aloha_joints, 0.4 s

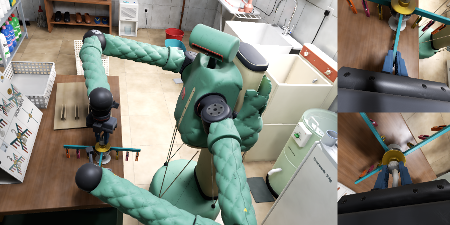R joints 103 4 -88 101 -77 90 -146, 575 267 959, 0 0 -100, -90 45 0, 25. L joints 67 83 -61 117 -53 79 -65, 592 403 914, -9 -65 -76, -99 13 0, 7. Torso joints 487. Base. Camera 560 1080 1770, -23 -75 -62, -97 19 13
[1.176, 1.449, -1.061, 2.045, -0.924, 1.376, -1.141, 0.06, 1.798, 0.062, -1.531, 1.764, -1.345, 1.574, -2.544, 0.23, 0.487, 0.000, 0.000, 0.000]

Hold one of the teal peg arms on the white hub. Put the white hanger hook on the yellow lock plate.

[1.176, 1.448, -1.062, 2.044, -0.924, 1.376, -1.142, 0.00, 1.788, 0.063, -1.540, 1.767, -1.355, 1.567, -2.544, 0.00, 0.487, 0.000, 0.000, 0.000]
